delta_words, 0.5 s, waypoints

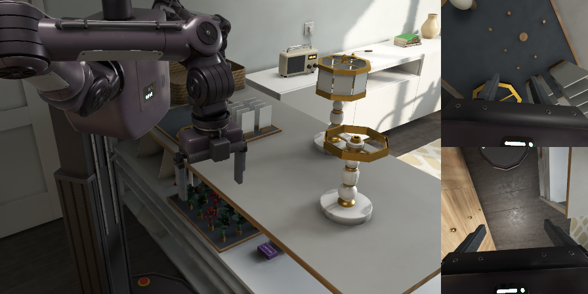R -21 476 720, -1 100 1, 88 0 47, 110. L -17 703 1799, 0 100 1, 99 0 -11, 56. Base. Camera 1594, 0 48 88, 100 1 0

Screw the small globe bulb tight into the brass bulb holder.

R left 5 up 4 away 8 tipaway 0 L left 4 down 4 away 7 tipaway 0 B404576499
